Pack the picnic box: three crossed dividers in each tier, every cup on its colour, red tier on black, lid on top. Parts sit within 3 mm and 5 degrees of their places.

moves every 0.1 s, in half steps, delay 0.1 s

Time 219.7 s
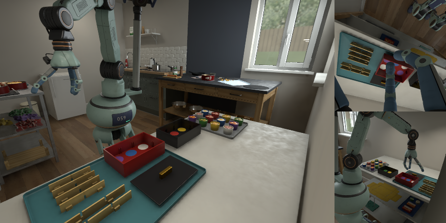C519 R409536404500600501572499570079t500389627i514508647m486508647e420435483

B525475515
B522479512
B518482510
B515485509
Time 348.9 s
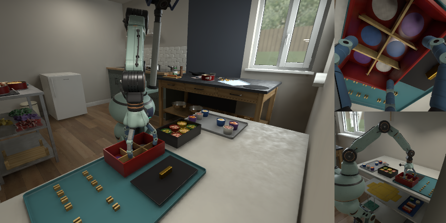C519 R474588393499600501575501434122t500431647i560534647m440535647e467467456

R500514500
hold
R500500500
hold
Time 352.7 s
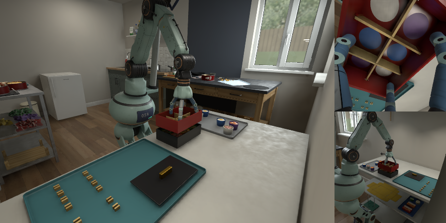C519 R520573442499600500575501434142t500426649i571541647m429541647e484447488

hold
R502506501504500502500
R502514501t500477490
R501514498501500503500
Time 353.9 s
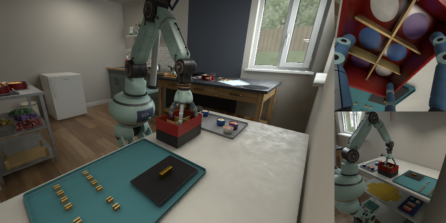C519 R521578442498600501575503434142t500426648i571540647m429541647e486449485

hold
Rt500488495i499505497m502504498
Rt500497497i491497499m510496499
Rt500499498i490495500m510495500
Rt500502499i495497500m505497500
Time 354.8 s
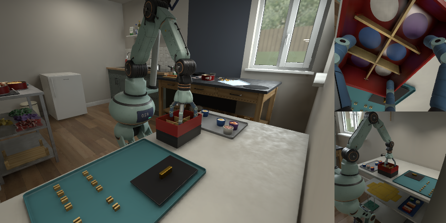C519 R521578442498600501575503434126t500428647i561535646m439535646e486449485

Rt500503501i494497501m506497501
Rt500501501i497499501m503499501
Rt500504500i497498501m504498501
Rt500501499i503502499m497502499
Rt500500499
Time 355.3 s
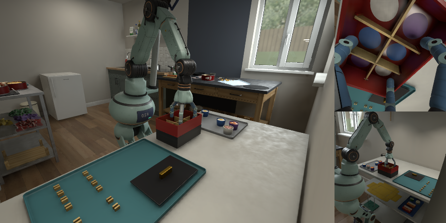C519 R521578442498600501575503434117t500431647i556533648m444533648e486449485

hold
R500492500m498501500
R500484500i501500500
R500476500
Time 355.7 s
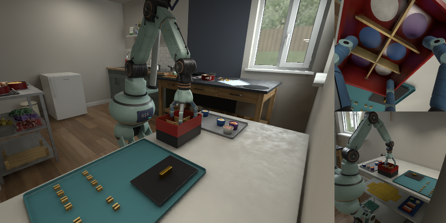C519 R521577442498600501575503434122t500431647i560535646m440535647e486449486

R500470500
R500466500
R500468500
R500480500
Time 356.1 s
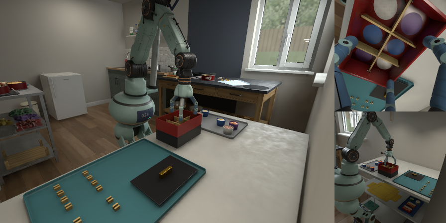C519 R521570442498600501575503434123t500431647i560535646m440535647e484446489

hold
hold
hold
Rt500500501i491495502m509495502
Rt500490497
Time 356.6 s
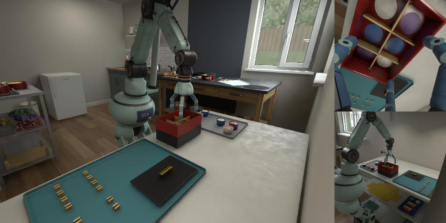C519 R521569442498600501575503434123t500430647i560535646m440535647e483445490

Rt500488496i491495501m509495501
Rt500488496i491495501m509495501
Rt500488495i491495501m509495501
Rt500488494i491495500m509495500
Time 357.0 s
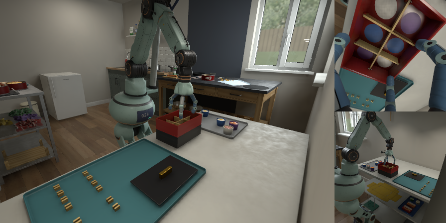C519 R521569442498600501575503434114t500418643i549528648m451528649e483445490

Rt500490495i492495500m507496500
Rt500494497m505497499
Rt500496498i495497499m504497499
Rt500497499m503498499
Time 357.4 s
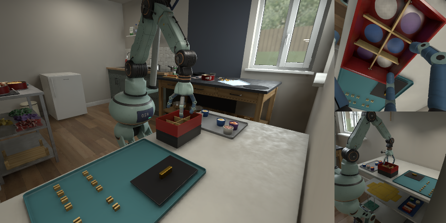C519 R521569442498600501575503434108t500406637i540523649m460524648e483445490

Rt500497499m503498499
Rt500497499i498499499m503498499
R502498501t500497499
R513494511500504500500t500497499
R530490521502508501500t500497499
R551490533502512501500t500496498
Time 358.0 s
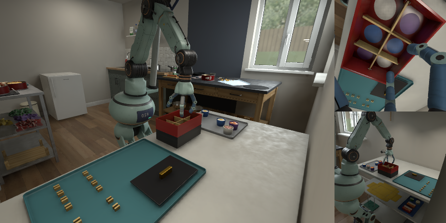C519 R522568443498600501574503433106t500401635i536521647m464521647e483445490

R564492542500516500500t500496498
R577496553500522500500t500496498
R583500558503528499500t500496498
R585502559503530499500t500496497
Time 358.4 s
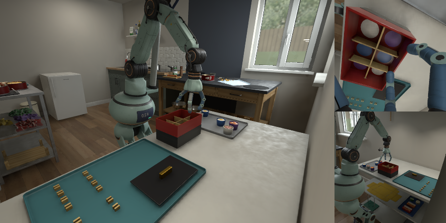C519 R535566452497600502565504424109t500396633i536521647m464521647e488446493

R587506560503532499500t500495496
R586510557501532498500t500495496
R585514559501532498500
R583518558503532499500t500497498
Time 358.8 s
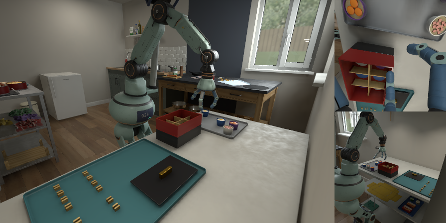C519 R554568466497600503545504411113t500390629i536521647m464521647e497450496

R582524555503532499500t500497497
R580532554503530499500t500496496
R575540552503528499500t500497496
R563550544501522498500t500499499
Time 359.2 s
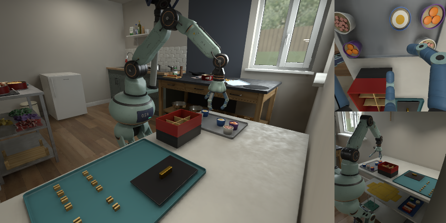C519 R572573478498600505523506403116t500386625i536521647m464521647e508458499

R547554532501518498500
R525550517501512498500t500501501
R510540507501508498500t500501500
R504522502
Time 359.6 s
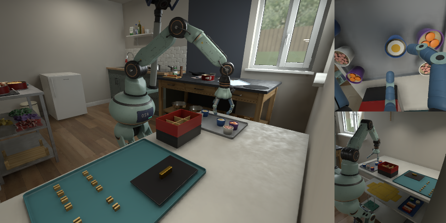C519 R582584486498600506509506401116t500385624i536521647m464521647e518467501

Rt500501500
Rt500501501
R500500500t500502501
R500504500
R503514504
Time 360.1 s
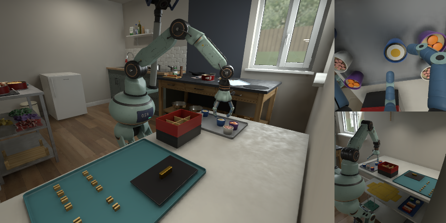C519 R583587486499600506507506400115t500387626i536521647m464521647e519469500

R505524504497498501500
R503530504
R501528503500500500500
R500518500
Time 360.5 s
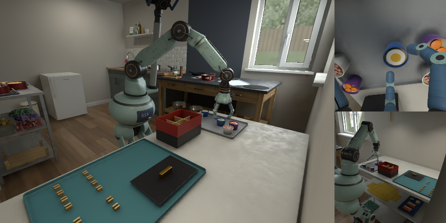C519 R583591487499600505508505400114t500389626i536521647m464521647e521471500

hold
hold
hold
Ri494497500m506496500
hold
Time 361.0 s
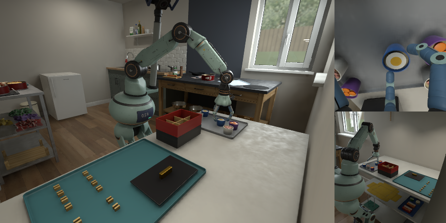C519 R583593487499600505508506400113t500389626i536521647m464521647e522473500

Ri494497500m506497500
Ri494497499m506498499
Ri493496499m509497498
Ri492496498m510498498
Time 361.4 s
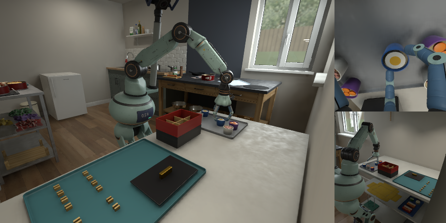C519 R583593487499600505508506400107t500389626i532518647m468518647e522473500

Ri491497498
Ri489499498m510499498
Ri488501498m511500498
hold
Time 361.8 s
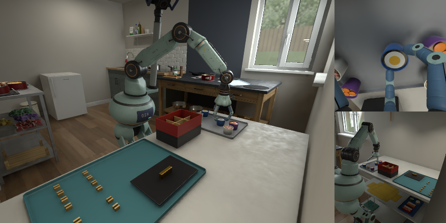C519 R583593487499600505508506400105t500389626i532516647m469517647e522473500

hold
R500480500
R498458499
R491438496
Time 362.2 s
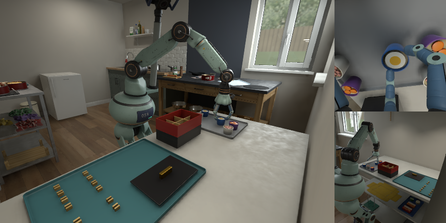C519 R583590487499600505508506400106t500389626i531518647m469518647e521472500

R479424492
R456424481
R432430470502500501500
R420442464
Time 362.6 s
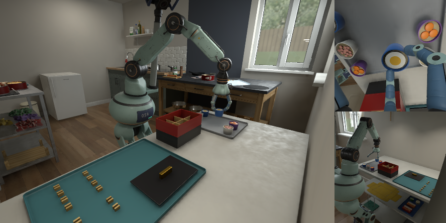C519 R576575483499600505508506400106t500389626i531518647m469518647e513461501

R414450461502500501500
R410458461
R408464460502500501500
R407470457504500502500
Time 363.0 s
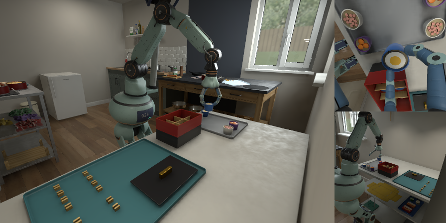C519 R557564475500600507508507401106t500389626i531518647m469518647e498449500

R407474457
R404478456
R403482458501500503500
R404488456
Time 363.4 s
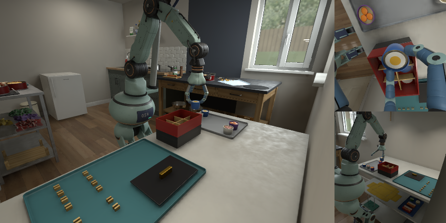C519 R536559465500600509508509401106t500389626i531518647m469518647e484442500

R405494457501500503500
R414502461
R425512466
R448522475
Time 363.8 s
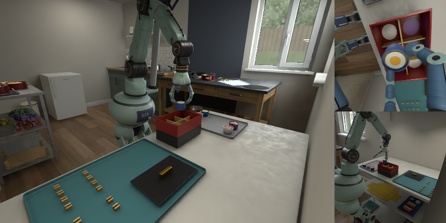C519 R517558456499600510508510401106t500389626i531518647m469518647e476439500

R469526485502500501500
R487518494
hold
hold
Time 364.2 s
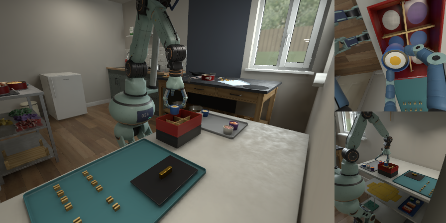C519 R511563453499599511508511401106t500389626i531518647m469518647e475439497

hold
R502510501498500504500
R503520499500500504500
R503528499
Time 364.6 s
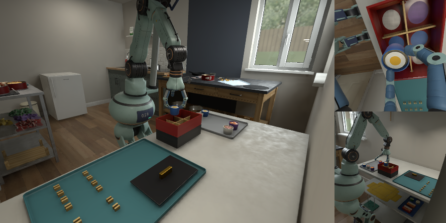C519 R511564454497599510508510401106t500389626i531518647m469518647e475440497

R500530500499500502500
R497534501
R500532500
R500530500
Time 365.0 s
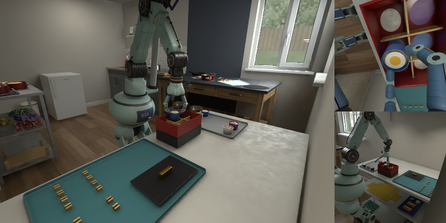C519 R511571454496599510507511401106t500389626i531518647m469518647e479442493

R500526500
R499522502
R500516500
hold
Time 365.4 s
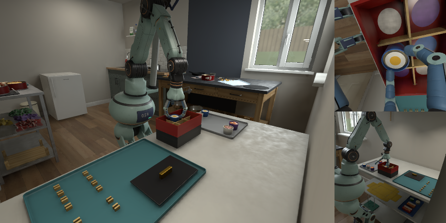C519 R511576454496599510508510401106t500389626i531518647m469518647e481445490

hold
R500500500
hold
Ri504502500m496502500
Ri506503500m494503500
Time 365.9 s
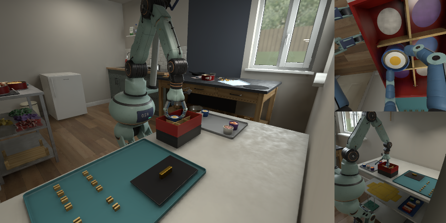C519 R511577454496599510508510401106t500389626i531518647m469518647e482445489

Ri506504500m494504500
hold
Ri501500500m499500500
Ri499499500m501499500
hold
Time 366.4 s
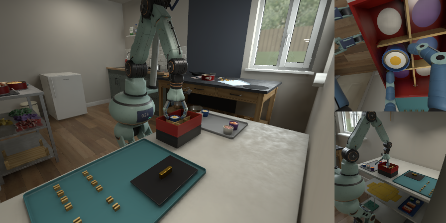C519 R511577453496599510508510401114t500389626i537521647m463521647e482445489

hold
Rm501500499
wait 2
R500480500
R503460504500504500500
R517454524500518500500
R536464544500536500500
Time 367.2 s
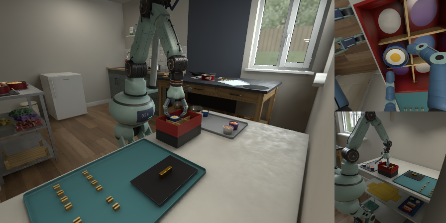C519 R511573454496599510506510401113t500389626i536521647m465521646e480443492

R548478557498548499500
R552490563498552499500
R550498562499556497500
R547502558499558497500
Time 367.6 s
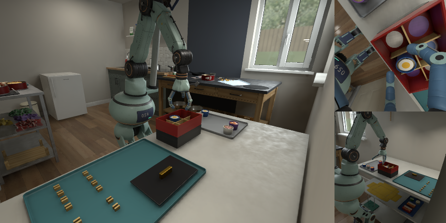C519 R520567465499600509474509404113t500389626i536521647m465521646e479440499

R546506556498556499500
R545512553498556499500
R545516553500558500500
R544520552500556500500
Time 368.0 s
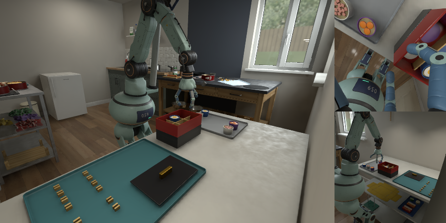C519 R531569478503600506436507424113t500389626i536521647m465521646e481439504

R545528555498556499500
R543536554498556499500
R535546543500550500500
R528554534500544500500
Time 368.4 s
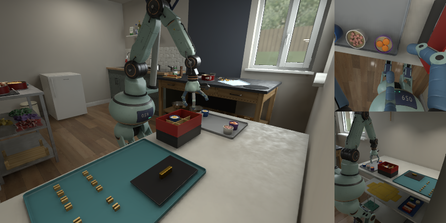C519 R540575490505600503410505457113t500389626i536521647m465521646e489442506

R517552519500532500500
R508542511500522500500
R503524504
hold
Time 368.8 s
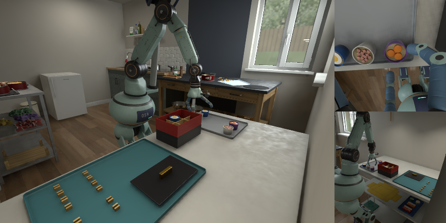C519 R544586495504600501402504481113t500389626i536521647m465521646e499448505

R498500499
hold
R500502500
R498514499
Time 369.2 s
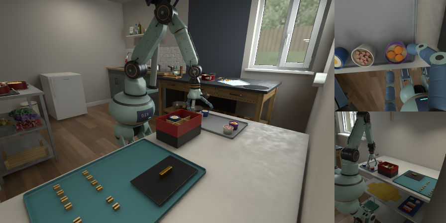C519 R544587495505600501402505482113t500389626i536521647m465521646e499449505

R496526498
R498530499
R500528500
R500516500
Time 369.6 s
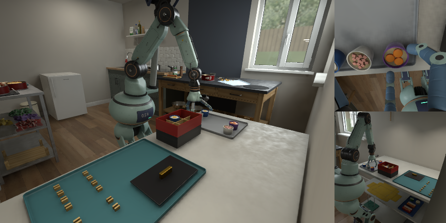C519 R544591494504600501402505482113t500389626i536521647m465521646e502451503

hold
hold
hold
Ri493496499m505497500
hold
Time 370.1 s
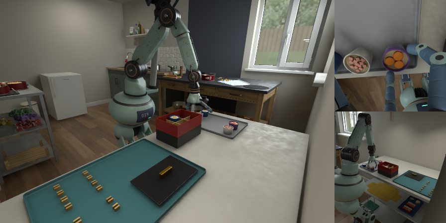C519 R544593494505600501402505482113t500389626i536521647m465521646e504452503

Rm505497500
Ri494497500m505497500
Ri493498499m506497500
Ri492498499m506498500
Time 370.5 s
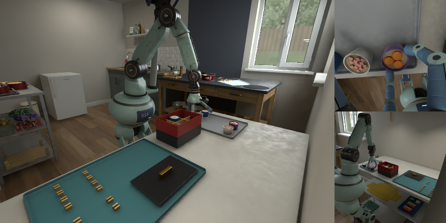C519 R544593494505600501402505482107t500389626i532517647m468518647e504452503

Ri491499498m508499499
Ri490499498m510499499
Ri489500498m511500498
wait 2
R500480500
R501456498500502500500
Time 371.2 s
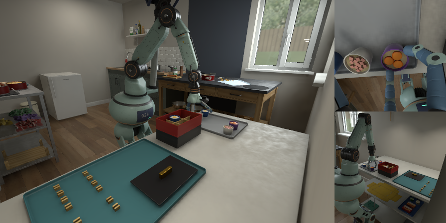C519 R544593494505600501402505482106t500389626i531518647m468518648e504452503

R499434493
R497418483501502498500
R492412461501504498500
R488416441500506500500
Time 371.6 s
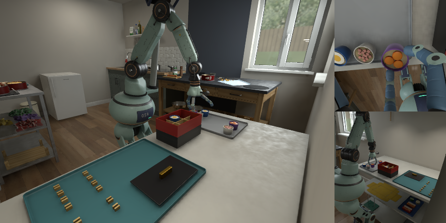C519 R544580493505600501402506483106t500389626i531518647m469518648e494445506

R485426424500506500500
R484440413501506498500
R483452403499506497500
R482462400498506499500
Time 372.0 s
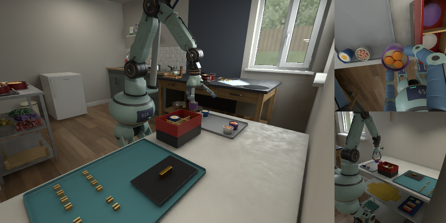C519 R541563477507600502401507488106t500389626i531518647m469518648e482439505

R483482405498506499500
R485500415500506500500
R490518442
R494528471498502499500
